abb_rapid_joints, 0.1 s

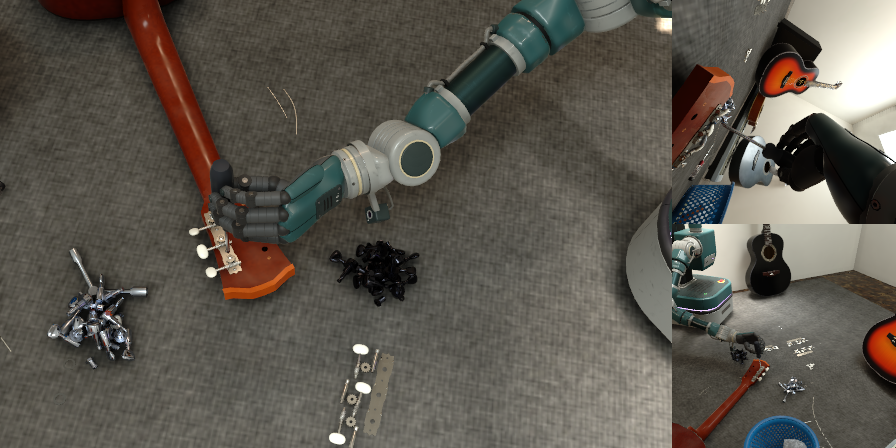R joints 1 52 -18 82 97 24 -119, 593 -493 164, 67 -74 -13, 75 64 17, 19, tips 4 29 123, 22 61 125, 4 63 126, -13 64 123, -27 63 109. Torso joints 9. Camera 823 -87 1004, -34 -33 -88, -80 60 8
MoveAbsJ [1.3,52.4,-18.3,82.3,96.9,24.1,-119.3], vmax, fine, tool0;
g_MoveTo 18.7;
Set_thumb [4.2,28.6,123.1];
Set_index [21.7,61.1,125.0];
Set_middle [3.9,63.4,126.4];
Set_ring [-13.0,63.6,123.1];
Set_little [-27.0,63.0,108.6];
Set_torso [9.3];

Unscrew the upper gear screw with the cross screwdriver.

MoveAbsJ [3.9,48.3,-18.1,85.1,120.3,31.5,-146.1], vmax, fine, tool0;
g_MoveTo 3.8;
Set_thumb [9.6,50.9,117.1];
Set_index [21.1,50.7,120.8];
Set_middle [4.2,56.4,124.0];
Set_ring [-12.6,59.4,122.0];
Set_little [-27.0,62.9,108.6];
Set_torso [8.2];
